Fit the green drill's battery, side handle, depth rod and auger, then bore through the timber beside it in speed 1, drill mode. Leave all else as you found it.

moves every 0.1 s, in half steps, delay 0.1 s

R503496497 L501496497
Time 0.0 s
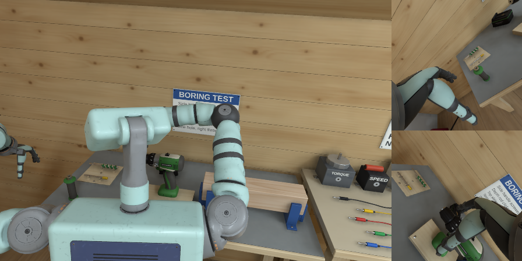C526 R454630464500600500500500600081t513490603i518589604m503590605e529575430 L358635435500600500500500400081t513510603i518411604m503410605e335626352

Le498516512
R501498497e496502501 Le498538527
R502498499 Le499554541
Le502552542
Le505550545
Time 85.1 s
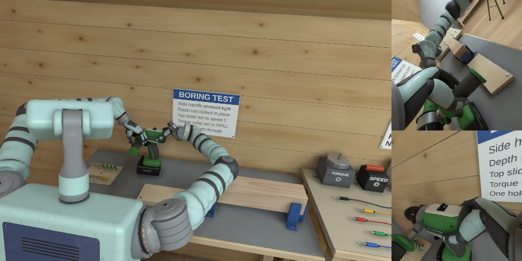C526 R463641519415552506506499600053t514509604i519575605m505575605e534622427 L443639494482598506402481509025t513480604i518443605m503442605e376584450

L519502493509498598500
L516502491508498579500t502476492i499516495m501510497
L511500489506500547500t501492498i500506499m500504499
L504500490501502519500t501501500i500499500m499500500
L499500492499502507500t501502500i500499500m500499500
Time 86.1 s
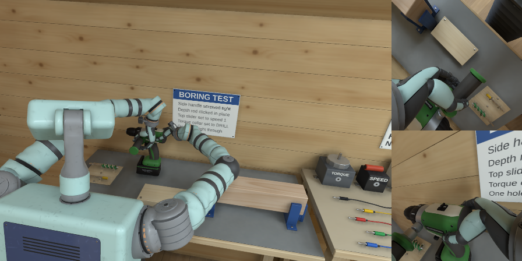C526 R464641518415552506506499600053t514509604i519575605m505575605e534622427 L444639494424564511436424505036t512485604i518437605m503437605e406585444

L486492497492502409500i499500500
L483492496489502390500
L483492496488500384500t500499500i500501500
L484494498488500384500
L487498499490502383500
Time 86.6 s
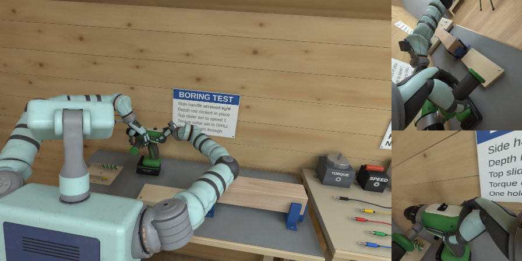C526 R463641519415552506506499600053t513509604i519575605m505575605e534622427 L443639493506600504401506509038t512486604i518435605m503436605e355596452

L487502499490502383500
Rt499535491 L487506501488500384500
L490510502489500386500
L491512504490500399500
L494510502490498416500
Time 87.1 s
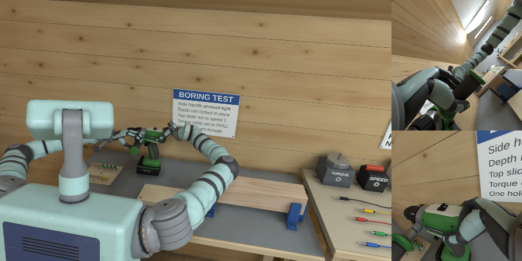C526 R463641519415552506506499600053t514509604i519575605m505575605e534622427 L442639493590544496456590506038t512486604i518435605m503436605e343648448

L499506498495498448500
hold
L501498497
L501496497499500498500
Lt500498500i500503500m500503500
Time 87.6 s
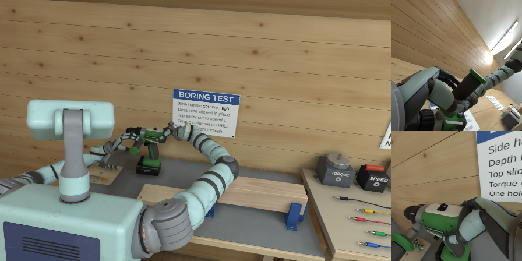C526 R463641519415552506506499600053t514509604i519575605m505575605e534622427 L442639493599514496486599503038t512486604i518435605m503436605e348660444

L504496499501500504500t500496500i500505500m500505500
L504496499503500507500t500496500m500506500
L504496499500500506500t500496500i500505500m500506500
L503496497500500504500t500496500i500505500m500501499
L503496497502500506500t500501500i499500500m500501499
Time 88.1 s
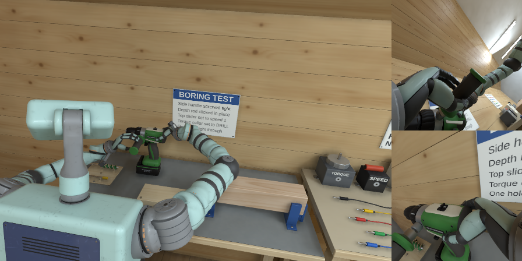C526 R464641519415552506506499600053t514509604i519575605m505575605e534622427 L442639494598517496483598503029t513483604i518441605m503441606e347658445

L503496497502500510500t501488497i499507498m501505498
L507492495503498535500t502476492i499515495m501510497
L509488496506498564500t504468488i500520493m501513496
L511486496507500588500m500512496
L513484495508500602500t503469488i499520493m500512496
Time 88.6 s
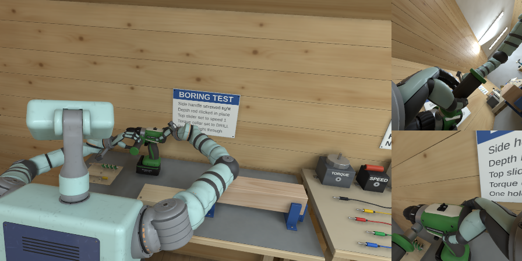C526 R463641519415552506506499600053t513509604i519575605m505575605e534622427 L443639493586551497449586507025t513480604i518442605m504442605e340633450

L514486497509498608500
L516488498509496610500
L517492500511496610500
Rt501535490m499484497 L519496499512498611500
L518500497510498612500
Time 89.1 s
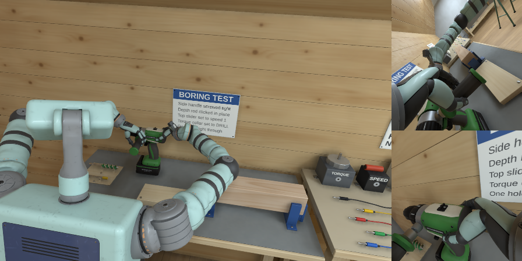C526 R463641518415552506506499600053t513509604i519575605m505575605e534622427 L443639493512599504401512509025t513480604i517443605m504442605e358593452

L518502497509496608500
L519502494510498595500
L516504491508500579500t503476492i500515496m500509498
L511502489504500548500t501492498i500505499m500503499
L506500489501500519500t501501500i500499500m500500499
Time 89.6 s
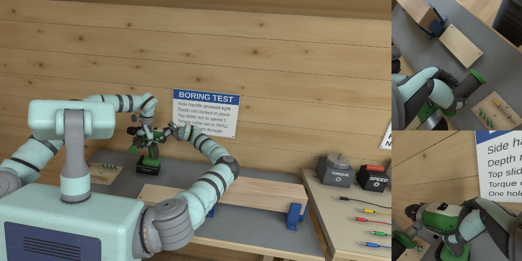C526 R464641519415552506507499600053t515509604i519575605m505574605e534622427 L444638494425565511435424504025t512480604i517442605m503442605e409586443

L499500492500500506500t500502500m500499500
L497500493500500504500t500502500i500499500m500499500
L500500494500500504500t500502500i500499500m500498500
L500500496500500500500t500506500i500495500m500495500
L497498497499502470500t500504500i500493500m500495500e436486528
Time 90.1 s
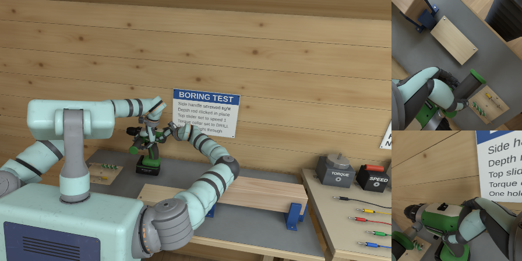C526 R464641519415552506506499600053t515509604i519575605m505574605e534622427 L444638494421560511440420504032t512483604i517440605m503439605e412588442

L490494497496502435500i500496500m500497500
L484490498491502407500t501500500i501500500
Rt498535490 L481490497489502390500
L483492496488502384500i500501500
L486494497488502382500
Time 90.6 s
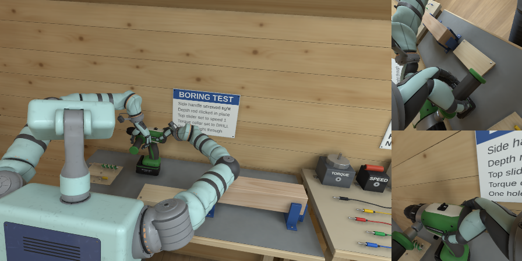C526 R464641519415552506506499600053t514509604i519575605m505574605e534622427 L443639493483598507402483509039t513486604i518436605m503435605e364591453

L487498499488502384500
L487502499488502384500
L488506498488500384500
L488510503489500386500
L491510504492500398500
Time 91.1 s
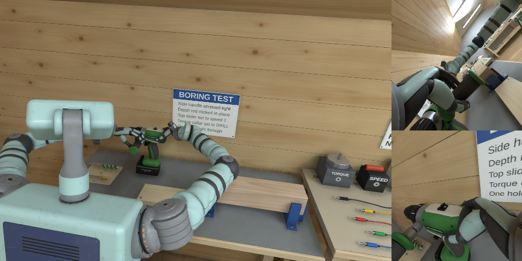C526 R464641519415552506506499600053t514509604i519575605m505574605e534622427 L443638493579562497439579508038t513486604i517436605m503435605e341640449

L494510502492498415500
L499506498495498448500
L501502497
hold
hold
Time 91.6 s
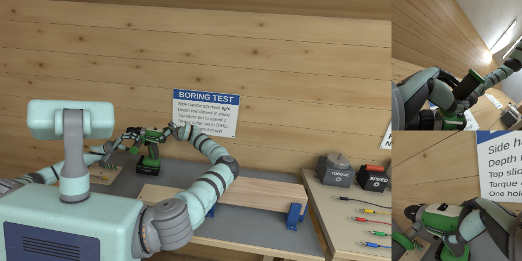C526 R464641519415552506506499600053t514509604i519575605m505574605e534622427 L442639494599516496484599504038t513486604i517436605m503435605e348661444

L502496499501500502500t500498500i500502500m500503500
L502494499500502506500t500496500i500505500m500505500
L502494499500502506500t500496500m500505500
L501496497500500504500t500496500i500505500m500505500
L503496497500500504500t500497500i500505500m500505500
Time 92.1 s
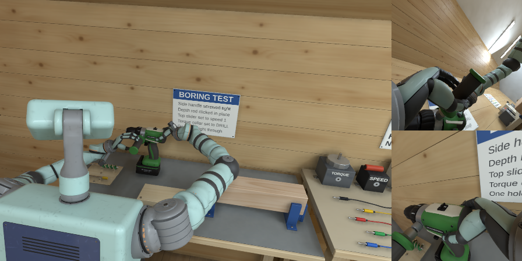C526 R464641519415552506506499600053t514509604i519575605m505574605e534622427 L442639494598519495482598504031t513483604i517440605m503439605e348659445

L503494497502500510500t500501500i501500500m500501500
L507492495504500537500t501489498i500507498m500504498
L509488496507500566500t502475493i499514496m500507497
L511484496509500587500t503468488i499520493m501511496
L513484495510498601500
